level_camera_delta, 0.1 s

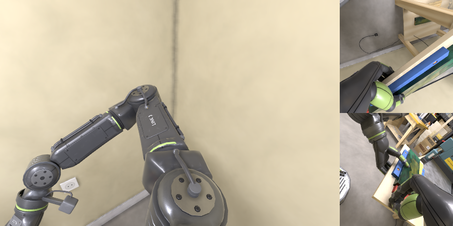R -324 503 160, -1 100 0, -44 -1 -90, 0, tips 13 43 121, 24 48 124, 5 50 126, -10 41 60, -22 40 54. L -378 511 30, -90 -10 43, 10 -99 -3, 30, tips 16 -28 124, 21 -73 126, 4 -73 126, -13 -73 122, -28 -69 110. Base. Head -80 30. Camera 1435, 0 50 86, 100 0 0

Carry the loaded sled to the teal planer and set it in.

R501501500500500500500t500499500i500501500m500500500r500500500l501500499 L500496500501500502485t500469487i499526493m501515495r500504499l500502500 B504507490
